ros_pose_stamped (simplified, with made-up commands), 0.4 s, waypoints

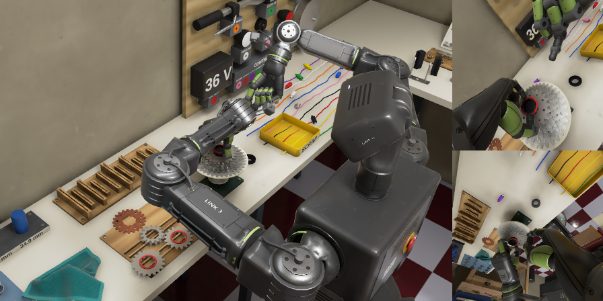R 485 -236 246, -2 98 -21, -13 -21 -97, 0, tips 33 78 95, 28 110 122, 5 41 64, -10 37 59, -22 37 54. L 494 -133 134, 1 -1 -100, -94 34 -1, 23, tips 16 -21 107, 17 -72 108, 6 -45 65, -10 -42 57, -22 -41 52. Base. Camera -211 768 1067, 47 -62 -63, -77 -64 5
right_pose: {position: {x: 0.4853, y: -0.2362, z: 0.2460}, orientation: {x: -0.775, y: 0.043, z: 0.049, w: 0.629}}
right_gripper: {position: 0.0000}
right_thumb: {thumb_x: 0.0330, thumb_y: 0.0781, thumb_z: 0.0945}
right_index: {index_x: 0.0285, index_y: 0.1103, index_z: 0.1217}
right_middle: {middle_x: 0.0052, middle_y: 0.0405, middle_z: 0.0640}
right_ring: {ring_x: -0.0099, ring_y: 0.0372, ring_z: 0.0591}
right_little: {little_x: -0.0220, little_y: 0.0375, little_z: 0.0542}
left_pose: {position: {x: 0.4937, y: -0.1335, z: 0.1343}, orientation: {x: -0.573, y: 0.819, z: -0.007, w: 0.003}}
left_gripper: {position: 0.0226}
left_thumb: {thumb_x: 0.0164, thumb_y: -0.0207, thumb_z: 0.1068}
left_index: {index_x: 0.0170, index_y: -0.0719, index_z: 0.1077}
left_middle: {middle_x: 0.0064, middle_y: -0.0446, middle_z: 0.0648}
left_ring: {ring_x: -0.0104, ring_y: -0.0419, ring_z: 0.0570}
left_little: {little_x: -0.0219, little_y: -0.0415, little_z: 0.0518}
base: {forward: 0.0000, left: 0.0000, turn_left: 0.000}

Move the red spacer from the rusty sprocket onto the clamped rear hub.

right_pose: {position: {x: 0.4850, y: -0.2361, z: 0.2462}, orientation: {x: -0.775, y: 0.043, z: 0.049, w: 0.629}}
right_thumb: {thumb_x: 0.0328, thumb_y: 0.0782, thumb_z: 0.0941}
right_index: {index_x: 0.0284, index_y: 0.1103, index_z: 0.1217}
right_middle: {middle_x: 0.0052, middle_y: 0.0397, middle_z: 0.0639}
right_ring: {ring_x: -0.0100, ring_y: 0.0374, ring_z: 0.0597}
right_little: {little_x: -0.0218, little_y: 0.0375, little_z: 0.0541}
left_pose: {position: {x: 0.4934, y: -0.1338, z: 0.1309}, orientation: {x: -0.573, y: 0.820, z: -0.007, w: 0.003}}
left_gripper: {position: 0.0075}
left_thumb: {thumb_x: 0.0174, thumb_y: -0.0246, thumb_z: 0.1048}
left_index: {index_x: 0.0177, index_y: -0.0671, index_z: 0.1062}
left_middle: {middle_x: 0.0064, middle_y: -0.0447, middle_z: 0.0648}
left_ring: {ring_x: -0.0106, ring_y: -0.0421, ring_z: 0.0568}
left_little: {little_x: -0.0216, little_y: -0.0415, little_z: 0.0517}
